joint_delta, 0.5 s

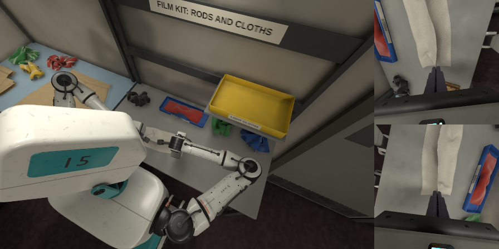R joints 85 33 -95 127 62 -80 -2, 396 -57 60, 32 14 -94, 93 13 34, 2. L joints 116 32 -128 139 -109 74 27, 354 184 64, 32 19 -93, -93 -13 -35, 2. Torso joints 326. Base. Camera 77 -259 973, 44 22 -87, 43 -90 -1

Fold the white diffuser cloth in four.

R465501468509442513521499 L440476473503424505564502 B500500500
